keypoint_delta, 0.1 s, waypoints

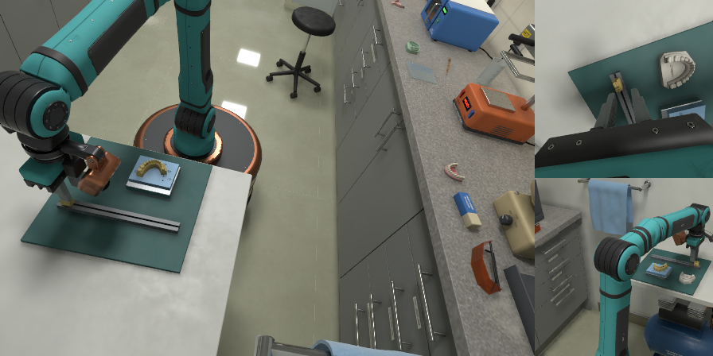R -279 604 370, 1 100 0, 21 0 98, 26. Camera 673, 18 78 60, 98 -22 0

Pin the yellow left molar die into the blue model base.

R489505493501501501494500502
